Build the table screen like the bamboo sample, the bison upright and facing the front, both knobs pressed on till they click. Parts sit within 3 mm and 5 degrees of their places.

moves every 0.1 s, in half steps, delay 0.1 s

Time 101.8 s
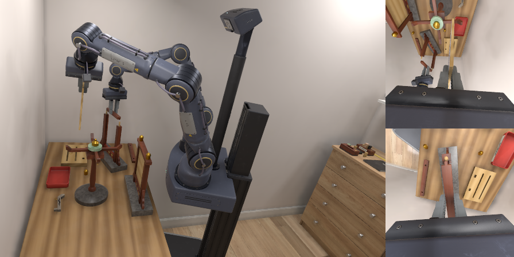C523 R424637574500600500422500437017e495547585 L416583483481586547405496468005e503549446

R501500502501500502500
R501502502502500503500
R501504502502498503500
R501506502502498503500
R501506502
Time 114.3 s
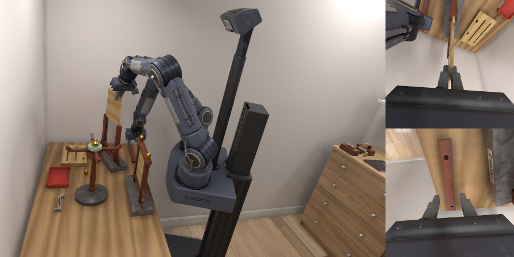C523 R451693598489594533405500468043e477566556 L428615568468586539422500437005e486550480

hold
L502504499500500500507
L502512499
L502524499
L503534500
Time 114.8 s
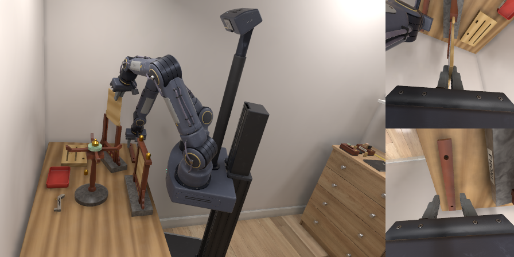C523 R451693598489594533405500468043e477566556 L428616568468586539422500437005e486550480

L502544499
L502552499
L502554499
L503554500
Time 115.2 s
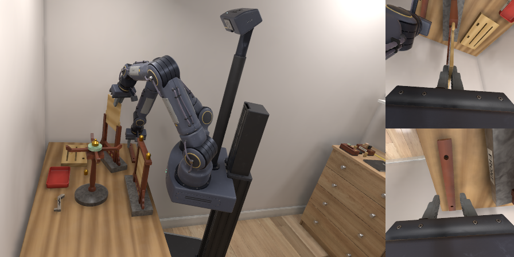C523 R451693598489594533405500468043e477566556 L428626569468586539422500437005e484552481

L502552499
L503554500
L502554499
L503552500
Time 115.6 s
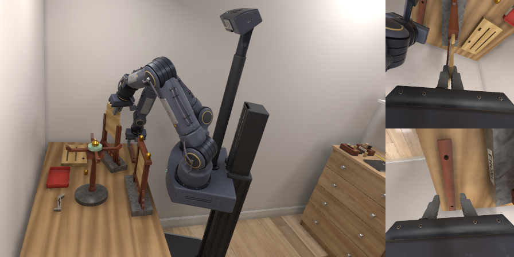C523 R451693598489594533405500468043e477566556 L428638569468586539422500437005e481554484

L504550499
L504546499
L502540499
L502530499
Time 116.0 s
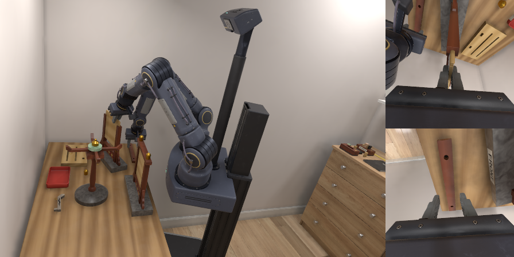C523 R451693598489594533405500468043e477566556 L428648569468586539422500437005e479556488

L502522499
L503512500
L502506499
L502502499
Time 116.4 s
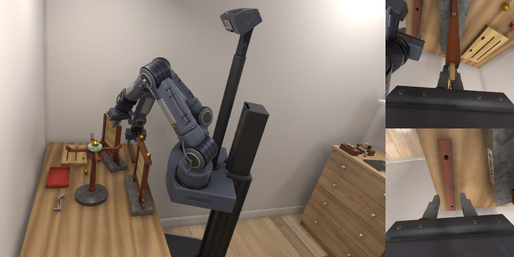C523 R451693598489594533405500468043e477566556 L428652569468586539422500437005e478557489

L502502499
hold
hold
L502498499
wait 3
L503500500500500500520
hold
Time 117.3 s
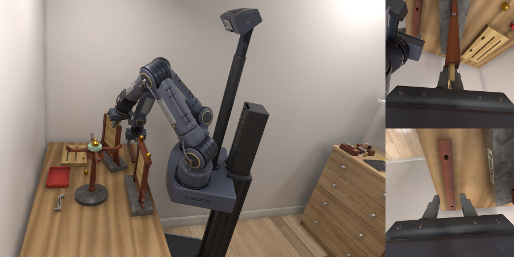C523 R451693598489594533405500468043e477566556 L428652568468586539422500437005e478557489

hold
hold
L502498499
hold
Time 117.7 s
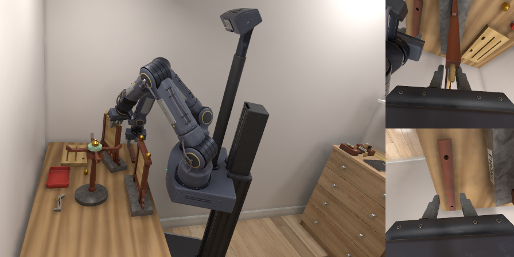C523 R451693598489594533405500468043e477566556 L428653569468586539422500437025e478557489

L502496499
L503492498
R503500500 L505482496
R501506502 L508466494
R501518502 L507450490499500498500
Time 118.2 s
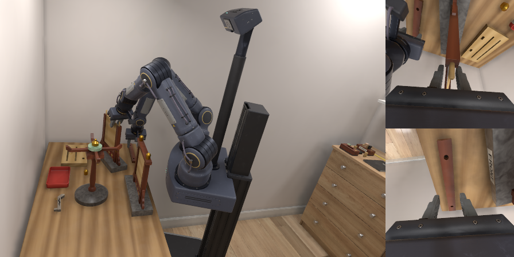C523 R451693598489594533405500468043e477566556 L428651568468586539422500437025e478556488

R500532503 L507440482497498500500
R500540503 L502430473494498499500
R498538504 L498430461489498499500
R498532504 L489430446485496497500
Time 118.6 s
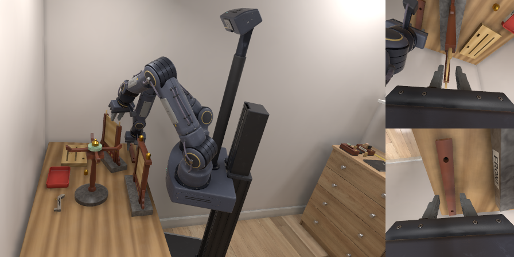C523 R451699599489594533405500468043e472571556 L429640565468587537423499436025e483552483

R501520504 L483436432485494497500
R501510502500500500460 L478438419483494498500
R502502499501500502460 L477450411484496499500
R502498499501500502460 L474462407486496501500
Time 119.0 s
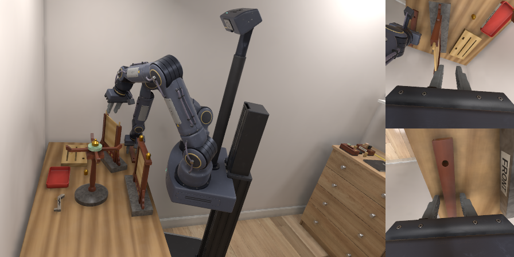C523 R450704599489594533405500468043e469576556 L425626551469591526425494434025e488549475

L470476402487496500500
R500498500500500500469 L474490407487496500500
L476504415489496499500
L480510432490496500500
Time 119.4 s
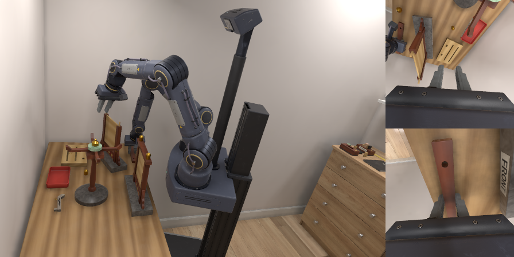C523 R450704599489594533405500468023e469576555 L419621532469593517427488433025e492547468

L486512453493496500500
L495508474496498501500
hold
hold
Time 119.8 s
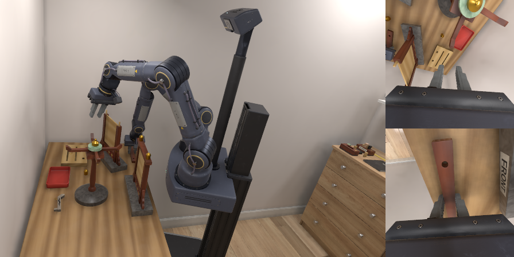C523 R450704599489594533405500468023e469576555 L416623521468594511428484432025e493548465

hold
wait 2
L501500502
hold
hold
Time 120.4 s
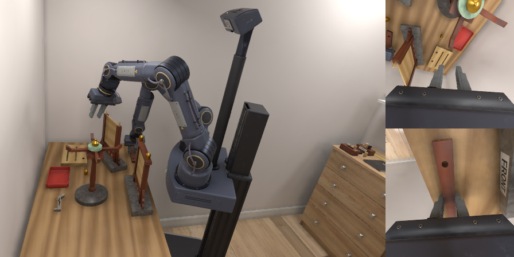C523 R450704599489594533405500468023e469576555 L416623521468594511428484432025e493548465

hold
R503492500
R503482500498498501500
R498462497497496502500
R494442492491494504500
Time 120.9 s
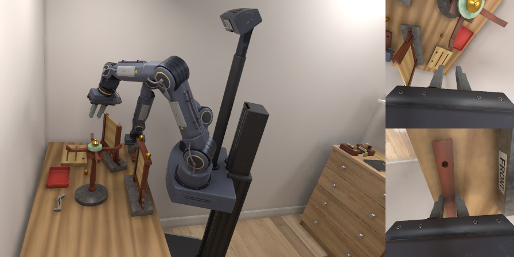C523 R450701599488594532406499467023e471572556 L416623521468594511428484432025e492548465

R488422484485486507500
R484412479482480509500
R479404476483474511500
R478400474486472508500
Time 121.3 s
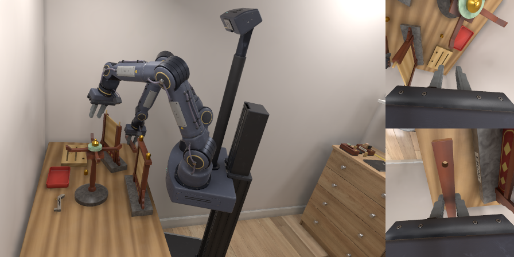C523 R447686596480596521410491458023e480559567 L416623521468594511428484432025e492548465

R476396475500472503500
R476394475510476497500e583452512
R475392474519482495500e573464490
R476392475524486495500
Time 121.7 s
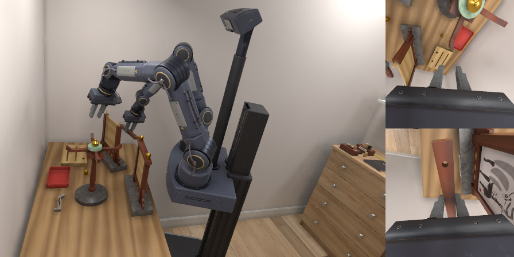C523 R442664590476596517419490442023e499545578 L416623521468594511428484432025e492548465

R474396472519492495500
R468400469512496496500
R462406464
R454416457
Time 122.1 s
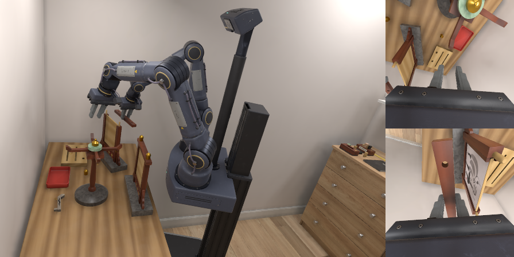C523 R435641584478594527423500437023e511540576 L416623521468594511428484432025e492548465

R452440454
R453472458
R463498468
R476516478
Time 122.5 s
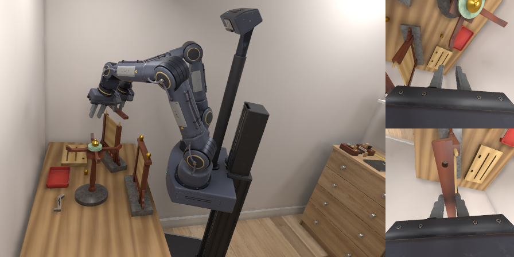C523 R426633576478594527422500437023e508541573 L416623521468594511428484432025e492548465

R490520490
R499514498
R503506500
R503502500
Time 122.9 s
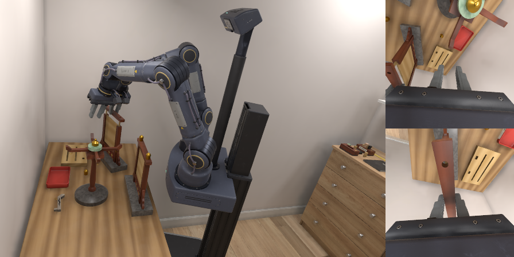C523 R424637574478594527423500437023e504543569 L416623521468594511428484432025e492548465

hold
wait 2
R501500502
R500502500
R502506499500502500500
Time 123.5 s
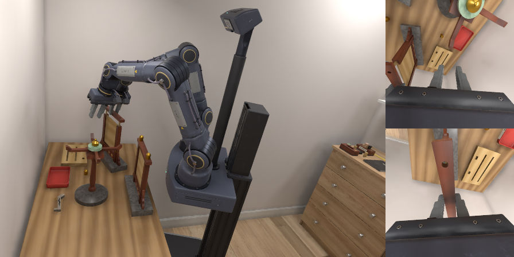C523 R424637574478594527423500437023e504543569 L416623521468594511428484432025e492548465

R502506499
R503506500
R503506500
R503506500
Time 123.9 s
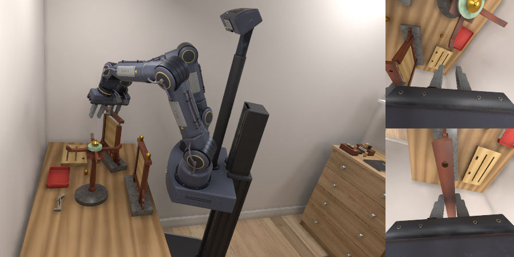C523 R423638574478594527422500437023e503544568 L416623521468594511428484432025e492548465

R503506500
R503508500
R503510500
R501510502
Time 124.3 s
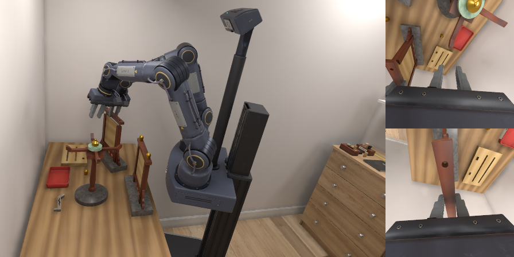C523 R424640574478594527422500437023e502544568 L416623521468594511428484432025e492548465

R501508502
R503508500
R503510500
R503510500
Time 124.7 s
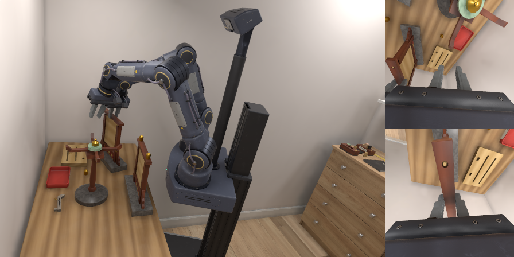C523 R423642574478594527422500437023e502545567 L416623521468594511428484432025e492548465

R503510500
R502506499
R502504499
hold
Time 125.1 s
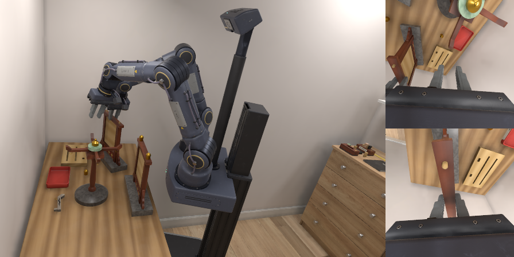C523 R423644574478594527422500437023e501545567 L416623521468594511428484432025e492548465

hold
R503498500
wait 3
R500498500500500500521 L512494496500498500500
L526490491502494499503
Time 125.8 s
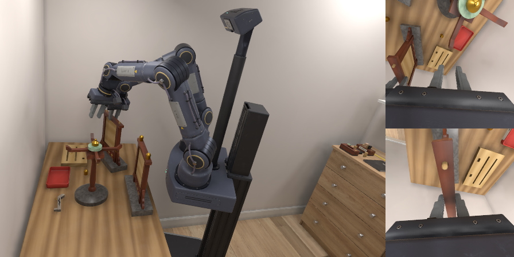C523 R423644574478594527422500437023e501545567 L417623521468594511429484432025e493547465

R503494500 L548484481500486497500
R506486501 L569478472502480496504
R508470501 L589472465504476495500
R512458506497500500500 L601470461505472494504
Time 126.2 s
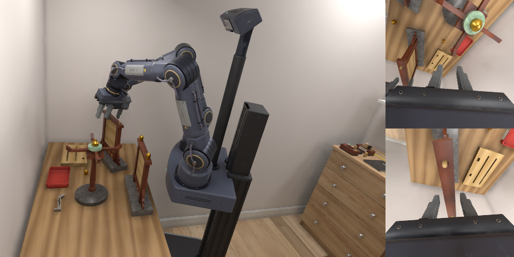C523 R424643574478594527422500437044e501545567 L427620516469595509436486424029e500544462

R519454521494498502500 L604476465507472492500
R526460543488496504500 L605484473507472492505
R534480564484494505500 L593502489507472492500
R537502578482494506500 L572524508508472491505
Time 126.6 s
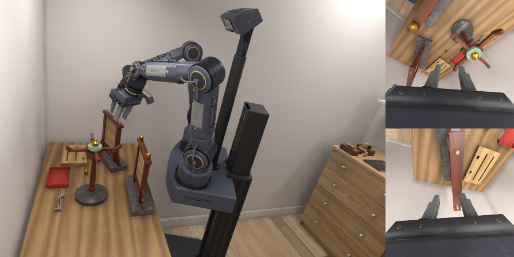C523 R428634579476595521423495436044e508541575 L448616510471596508452493413038e519541455

R536530580485496507500 L538548529511472491500
R534552574486498505500 L506566544511472494500
R530572562492498503500 L475578549510472497500
R523584550494498502500 L456578551512474499500
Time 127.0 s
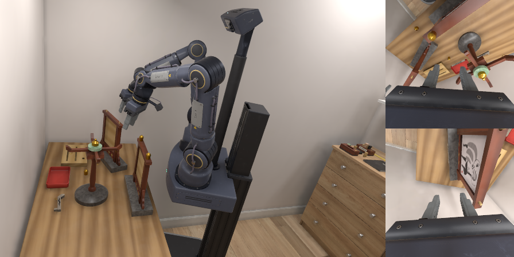C523 R435642595472595510426485435044e514540590 L453627516474596509470501404043e519541456

R520594535 L444580548512472499500
R519600531498500501500 L438580545510472500500
R514592522498500501500 L436580541507472502500
R512578516 L435580537504470502500
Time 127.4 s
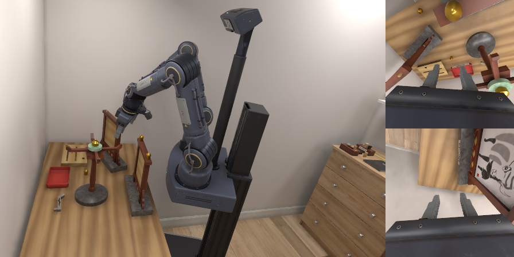C523 R438664603471595507426483435044e501545593 L440646527473596510493509401043e496545470

R509556511 L434582533504470502500
R506534505 L432584527502468503500
R504514502 L433586518500468503500
L435586514495468504500
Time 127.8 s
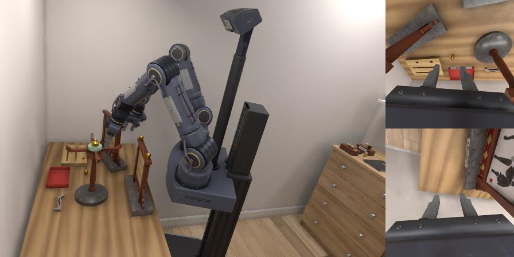C523 R439673605471595507426483435044e495548594 L426664533471596505515509402043e481554487

L436588506492466503500
L439590499490466503500
L447582490490468503500e454572565
L456572486488472504500e463568554
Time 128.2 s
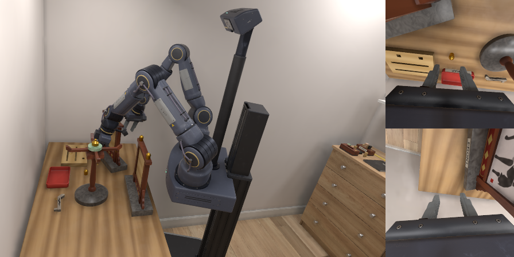C523 R439673605471595507426483435044e495548594 L415680533470595493535504406043e473564499

L471550485491480504500
L484530492494488502500
L494512495
hold
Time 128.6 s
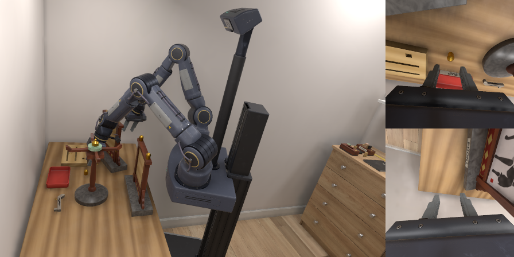C523 R439673605471595507426483435044e495548594 L409690531470594483547499412043e467575508

L500498497
hold
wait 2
R500498497
L502498496
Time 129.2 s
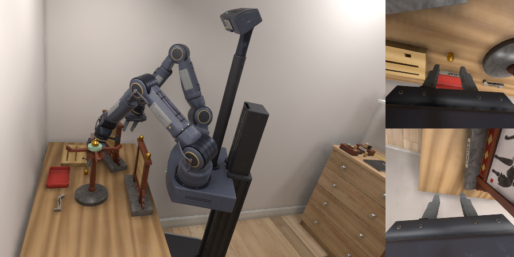C523 R439673605471595507426483435044e495548594 L409690531470594484547499412043e467576508

R502498496
hold
hold
hold
L502504499
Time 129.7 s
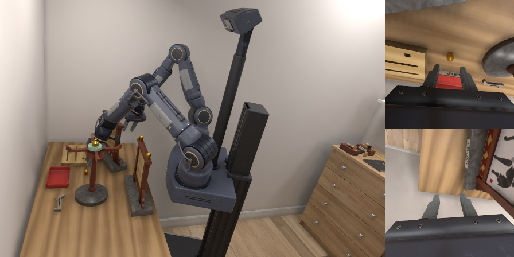C523 R439673605471595507426483435044e494548594 L409690531470594484547499412043e467575508

L499512498
L496524495
L495534494
L495542494
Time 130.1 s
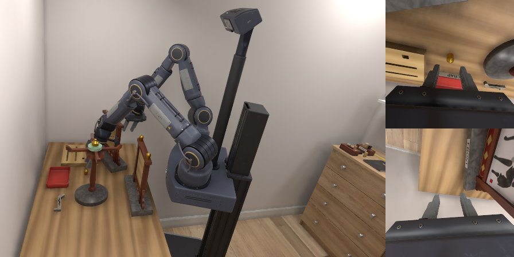C523 R439673605471595507426483435044e494548594 L408693530470594484547499412043e466577509

L496542495
L496536495501500502500
L498528497
L498518497
